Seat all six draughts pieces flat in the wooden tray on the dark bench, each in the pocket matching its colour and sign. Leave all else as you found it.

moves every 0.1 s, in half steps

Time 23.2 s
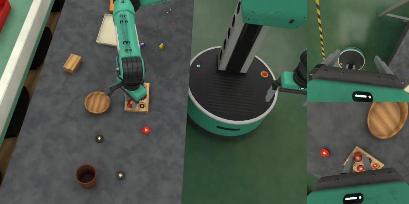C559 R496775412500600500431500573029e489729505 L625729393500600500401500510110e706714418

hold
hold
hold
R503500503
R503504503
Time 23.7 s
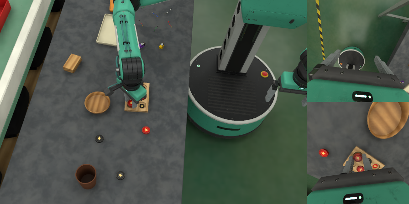C559 R497776412500600500432500573029e489729505 L625729393500600499401500510110e706714418

R501508501
R501510501e502498493
R501508501
R501502501500500500510
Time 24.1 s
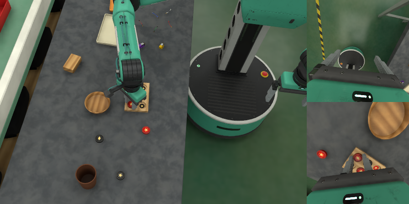C559 R496779412500600500432500573029e489729505 L625729393500600499401500510110e706714418

R501498501500500500507
hold
hold
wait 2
R504484501
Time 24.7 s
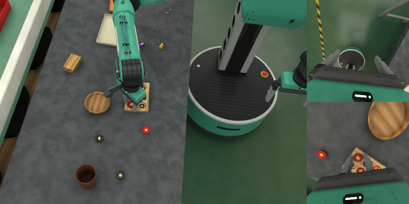C559 R496779412500600500431500573036e489729505 L625729393500600499401500510110e706714418

R507470496500500500508
R517462475
R529464452
R541476433
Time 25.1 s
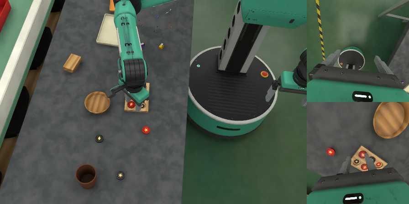C559 R500772406501600500432500573044e491729498 L625729393500600499401500510110e706714418

R548488423
R548500423
R540510435
R527518454
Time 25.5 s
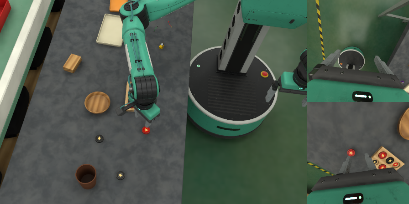C559 R509772390501600501431500573044e499732482 L625730392500600499401500510110e706714418

R517520475
R509514489
R506508497
hold
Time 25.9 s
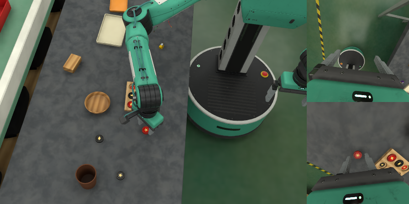C559 R511776386500600500431500573044e501733478 L625729393500600499401500510110e706714418

hold
hold
R501510501
R500520500
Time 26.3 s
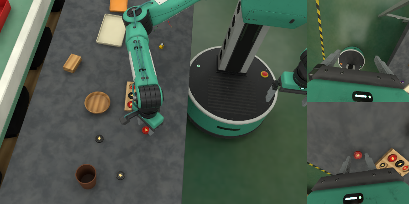C559 R511777386500600500431500573044e501734478 L625729393500600499401500510110e706714418

R501518501e503502494
R501510501
hold
hold
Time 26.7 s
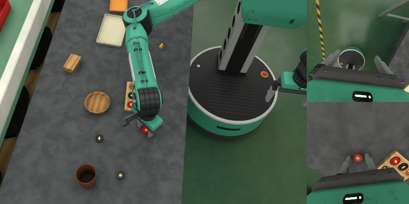C559 R511780386500600500431500573044e501734478 L625729393500600499401500510110e706714418

R503496503499500501482
hold
R501498501500500500500
hold
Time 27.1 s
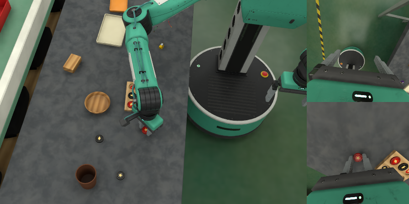C559 R511780386500600500431500573029e501734479 L625729393500600499401500510110e706714418

hold
R503496503500500500495
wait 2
R501498501
R501496501500500500492
R501484504
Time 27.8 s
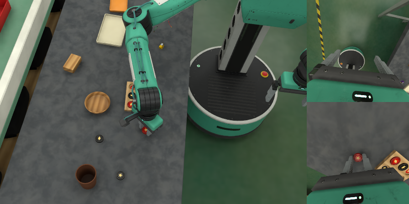C559 R511780386500600500431500573029e501734479 L625729393500600499401500510110e706714418

R500470508
R494458525
R489452547
R482458570
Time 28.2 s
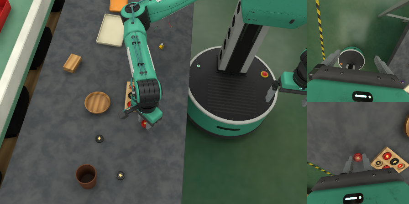C559 R509773391500600500431500573029e498732483 L625730392500600500401500510110e706714418

R476468587
R473478596
R473488596
R473498596
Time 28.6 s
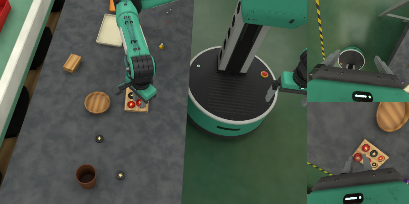C559 R504768408500600500431500573029e490728502 L625729393500600500401500510110e706714418

R476506593
R478514586
R482520573500500500500
R488524551
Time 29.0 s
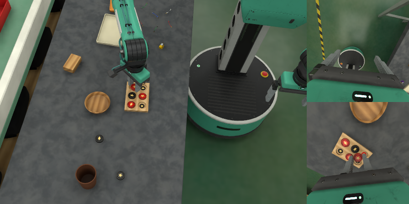C559 R498771429500600500432500573029e485723521 L625729393500600499401500510110e706714418

R493524530
R497518514
R500508506
R503502503
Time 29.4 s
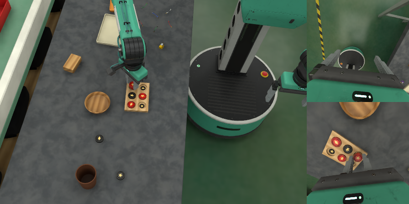C559 R497775433500600500432500573029e485722525 L625730393500600500401500510110e706714418

hold
hold
hold
R503502500
R503506500
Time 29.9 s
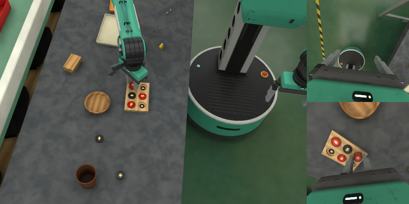C559 R497776433500600500432500573029e485722525 L625729393500600499401500510110e706714418

R501510501
R501510501
R501506501
R503502500500500500510
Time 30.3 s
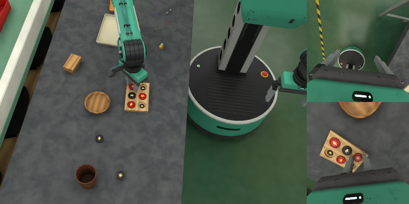C559 R497778433500600500432500573029e485722525 L625729393500600499401500510110e706714418

R503500500500500500507
R503498503
hold
hold
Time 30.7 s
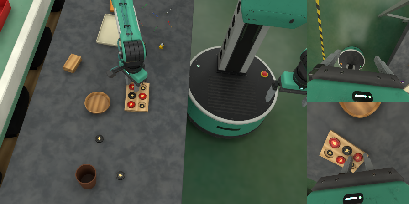C559 R497779433500600500432500573036e485722525 L625729393500600499401500510110e706714418

hold
R501484499
R497468494499500501508
R488458476
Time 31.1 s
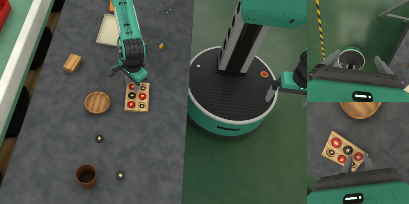C559 R497776432500600500432500573043e485722524 L625729393500600499401500510110e706714418

R478456454497500503500e505508453
R467462432497500506500e509512432
R459470417496500507500
R456480412496500504500
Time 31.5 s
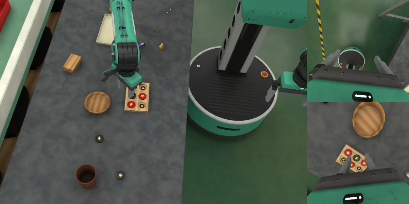C559 R491768420498600498431500573044e487725511 L625730393500600499401500510110e706714418

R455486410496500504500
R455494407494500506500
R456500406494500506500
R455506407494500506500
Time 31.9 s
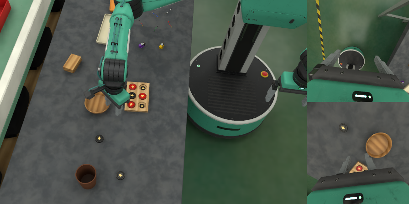C559 R479767398495600495431501573044e493728492 L625729393500600499401500510110e706714418

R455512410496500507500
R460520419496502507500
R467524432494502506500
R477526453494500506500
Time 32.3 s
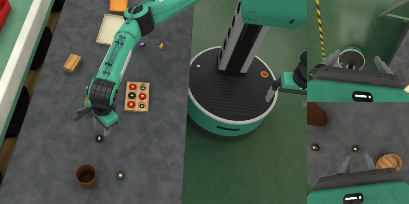C559 R471770382493599493432500573044e504727473 L625730392500600499401500510110e706714418

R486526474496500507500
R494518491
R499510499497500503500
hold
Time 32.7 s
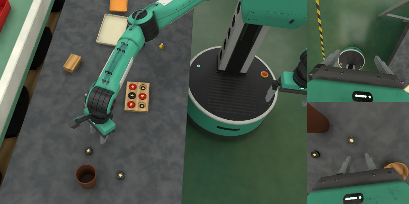C559 R468775376489599490432500573044e507728469 L625729393500600499401500510110e706714418

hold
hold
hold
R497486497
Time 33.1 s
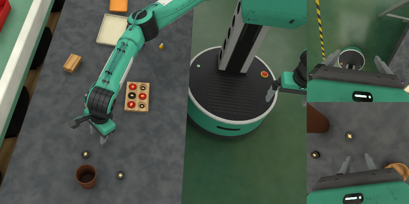C559 R468776376489599490432500573044e506728469 L625729393500600499401500510110e706714418

R490476487499500501500
R478476463490500510500
R464488443481500521500
R464500449477500525500
